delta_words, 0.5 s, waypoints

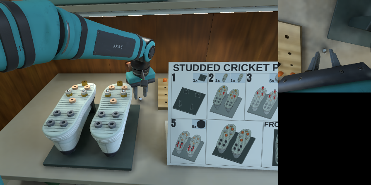R -15 443 648, -5 99 15, -93 0 -36, 31. Base. Camera 478, -3 55 83, 100 5 0

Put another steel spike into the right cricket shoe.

R left 1 down 16 away 3 ccw 1 B500500500
